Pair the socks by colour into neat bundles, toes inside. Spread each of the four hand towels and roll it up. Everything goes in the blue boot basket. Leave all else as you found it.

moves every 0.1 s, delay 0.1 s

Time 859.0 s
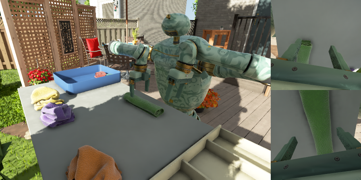C523 R508587441500600500572500569100e470534503 L540575402478597500425483436070e620538377

R504511501
R506522502500500500496
R507527503
R507527503
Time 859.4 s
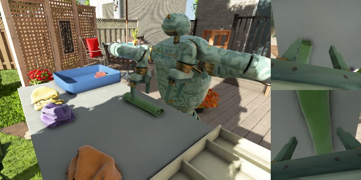C523 R510593442500600500572500569096e469539501 L540575402478598500425483436070e620537377

R504522502
R502518501500500499496
R500516501
R500515501
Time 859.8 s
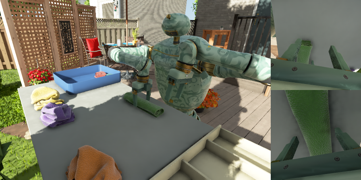C523 R512603442501600500573500569092e469545501 L540575402478598500425483436070e620537377

R500509501
hold
hold
R501499500500500500486
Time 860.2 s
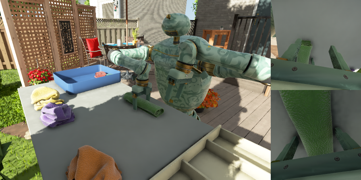C523 R511606442501600500572500569092e469547501 L540575402478598500425483436070e620537377

hold
R500499500
hold
hold
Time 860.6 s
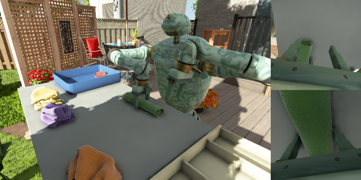C523 R511606442501600500572499569078e469547501 L540575402478598500425483436070e620537377

R500500501500500501486
hold
hold
R500499500500501500490
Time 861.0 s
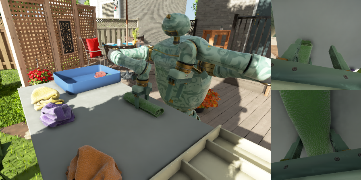C523 R511606442500600500572500569064e469547501 L540575402478598500425483436070e620537377

R500499500500501500490
R500499500499500500495
hold
hold
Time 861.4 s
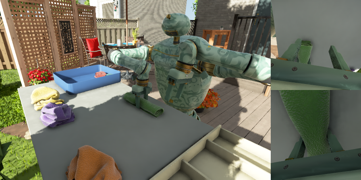C523 R511606442500600499573501569049e469547501 L540575402478598500425483436070e620537377

R501500500500500500492
hold
hold
R500500501500500500492
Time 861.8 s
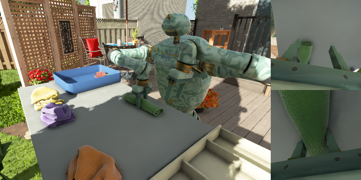C523 R511606442500600499573500568042e469547501 L540575402478598500425483436070e620537377

hold
hold
R500500500500500500492
hold
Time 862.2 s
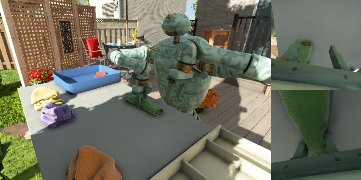C523 R511606442500600499573500569029e469547501 L540575402478598500425483436070e620537377

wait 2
R501499500500500500497
R501498500500500500504
R500498500
R500496501500500500508
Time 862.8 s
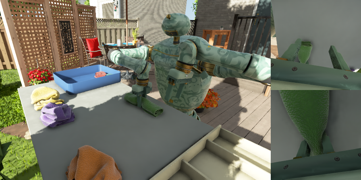C523 R511605442500600500573500569025e469546501 L540575402478598500425483436070e620537377

R497484503500499500500
R494472505500498500500
R493466507
R493466507501498500500
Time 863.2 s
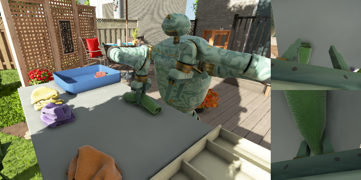C523 R509597444500600499572500570025e468540504 L540575402478598500425483436070e620537377

R493465507
R491466507500498500500
R487473511500496500500
R482479516501494500500
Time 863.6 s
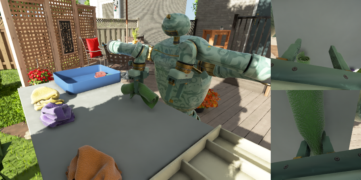C523 R506582447500600500569500572025e466531509 L540575402478598500425483436070e620537377

R480483517501493500500
R479483517500494500500
R479483518500494500500
R481484517500493500500
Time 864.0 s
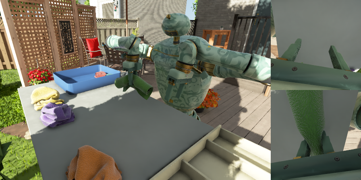C523 R496575454501600500562500579025e463526520 L540575402478598500425483436070e620537377

R489490510
hold
hold
hold
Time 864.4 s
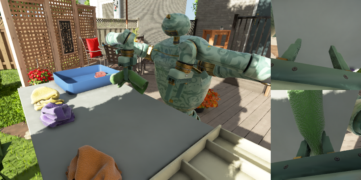C523 R492571458501600500558499582025e462525523 L540575402478598500425483436070e620537377

hold
hold
hold
hold
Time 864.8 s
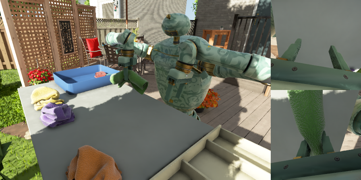C523 R492572458501600500558500581025e462525523 L540575402478598500425483436070e620537377

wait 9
R487495511500495500500
R474491520500491500500
R469490524500490500500
R469491524500490501500
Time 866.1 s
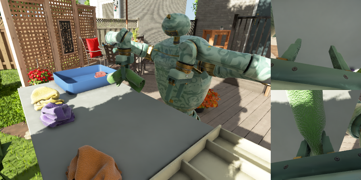C523 R485569463501600500551500586025e460523532 L540575402478598500425483436070e620537377

R470491523500490501500
R469490523500490501500
R469490523500489501500
R470491523501489501500
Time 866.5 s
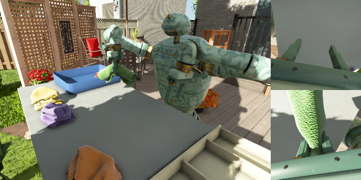C523 R471565473500600499537501593025e459521545 L540575402478598500425483436070e620537377

R470494524502489500500
R469497524502488500500
R469498524502487500500
R470498525502487500500
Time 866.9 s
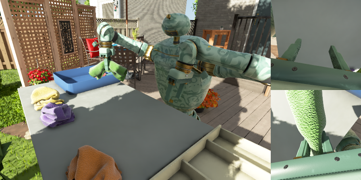C523 R457563483500600501519499598025e460521555 L540575402478598500425483436070e620538377

R469498525502487501500
R469498524502487501500
R469498524502487500500
R469498525502487500500
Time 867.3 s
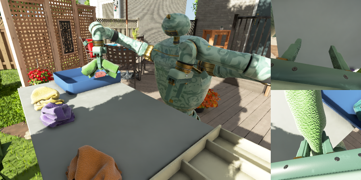C523 R443563494500600504499496600025e461520562 L540575402478598500425483436070e620537377

R469498525502486501500
R470499524502486501500
R473501522502487501500
R476504522503487501500
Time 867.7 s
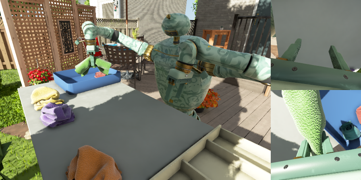C523 R430563505499600506479494598025e462520566 L540575402478598500425483436070e620537377

R477505521503487502500
R477504521502487502500
R477504521502487501500
R477505521502487501500
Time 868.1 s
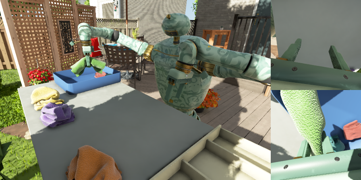C523 R419565514495599509460490591025e462521568 L540575402478598500425483436070e620537377

R477505521502487501500
R478506521502488501500e498508504
R482512519502491502500
R486519516502494502500
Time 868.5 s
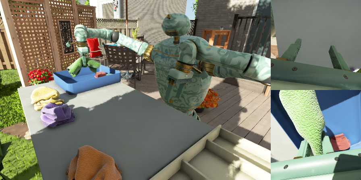C523 R409568523493599511444487582025e461524570 L540575402478598500425483436070e620538377

R488522515502496501500
R488522515501496501500
R488522515501496501500
R490520514501497501500
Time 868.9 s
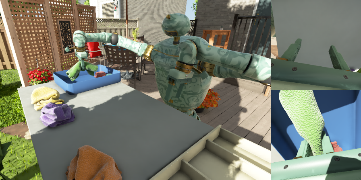C523 R403578529490599512439484578025e461529573 L540575402478598500425483436070e620538377

R494512508501498501500
R498503503
hold
R501499500
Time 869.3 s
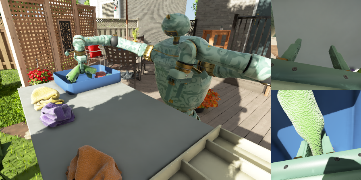C523 R401583532489599513437483576025e460531574 L540575402478598500425483436070e620538377

hold
hold
hold
hold
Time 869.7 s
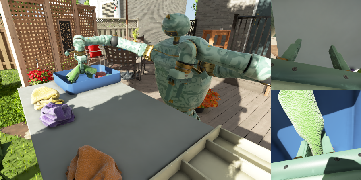C523 R401583532489599513437483576025e460531574 L540575402478598500425483436070e620538377

hold
hold
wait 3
R491502510501499502500
R482506519503499503500
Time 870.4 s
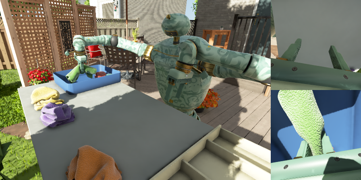C523 R399583533488598514437482575025e460531574 L540575402478598500425483436070e620538377

R479508523504500503500
R478507522504500503500
R479507522504500503500
R480507521504500504500
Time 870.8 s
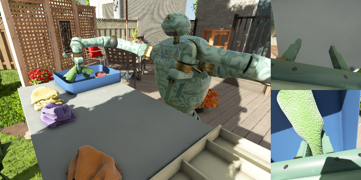C523 R390587543485597519438476574025e459533572 L540575402478598500425483436070e620538377

R484511520504500504500
R490516519503500503500
R492517518502500503500
R493517517502500503500
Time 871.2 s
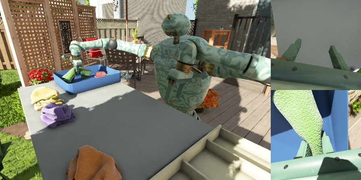C523 R384593551480595523439469573024e458537573 L540575402478598500425483436070e620538377

R495513513502500502500
R498510510
R499508508
R499508508501500501500
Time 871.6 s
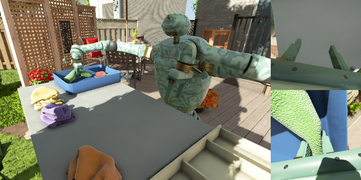C523 R382599556479594525440467573024e459540574 L540575402478598500425483436070e620538377

R499508508501500501490
R499508508
R500504505501500500505
R500501502
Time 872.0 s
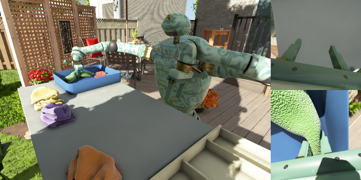C523 R382602559478594526440466573022e459541575 L540575402478598500425483436070e620538377

hold
hold
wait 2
R501499500500500500510
R501499500500500500520
